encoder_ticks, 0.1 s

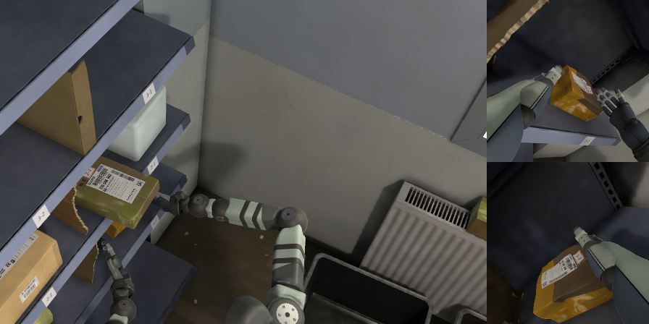R joints 103 76 56 90 -13 -8 7, 623 -366 92, 53 84 -8, 83 -54 -17, 25, tips 47 87 62, 23 120 81, 4 129 86, -15 121 82. L joints 89 0 67 76 -13 22 16, 559 -254 76, -1 -100 -1, -98 1 20, 25, tips 47 -87 62, 23 -121 81, 4 -129 86, -15 -121 82. Torso joints 503. Camera 2 474 1715, 20 -57 -80, -88 -46 10
3218,2908,2681,3067,1905,1961,2128,25,47,87,62,23,120,81,4,129,86,-15,121,82,3058,2048,2812,2913,1904,2298,2235,25,47,-87,62,23,-121,81,4,-129,86,-15,-121,82,503

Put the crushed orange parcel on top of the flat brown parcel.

3224,2912,2682,3091,1914,2013,2130,25,46,87,62,23,120,81,4,128,86,-14,121,82,3049,2006,2814,2811,1920,2228,2250,25,47,-87,62,23,-121,81,4,-128,86,-15,-122,81,503
